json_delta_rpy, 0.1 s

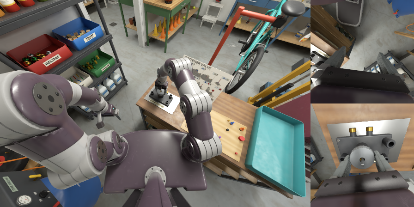R 531 -66 113, 0 0 -100, -46 -89 0, 69. L 235 248 280, 0 0 -100, 0 100 0, 94. Base. Camera 6 -1 856, 48 -1 -88, -3 -100 0

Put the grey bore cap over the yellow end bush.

{"right": {"rotation": {"roll": 0.0, "pitch": 0.0, "yaw": -12.0}, "grip": 0.62}, "left": {"position": {"x": 0.0, "y": -0.4, "z": 0.1}}}
